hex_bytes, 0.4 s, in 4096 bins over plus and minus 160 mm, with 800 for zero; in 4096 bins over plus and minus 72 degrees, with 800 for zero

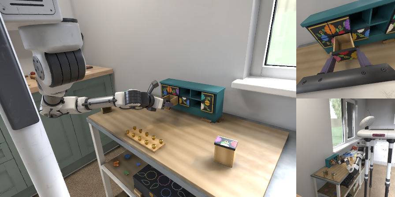R 62 339 783, 65 42 63, 70 1 -72, 59. Base. Camera 427, -3 36 93, 100 8 0

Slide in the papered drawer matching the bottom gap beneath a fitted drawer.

8178068767FB8097F79A2800800800
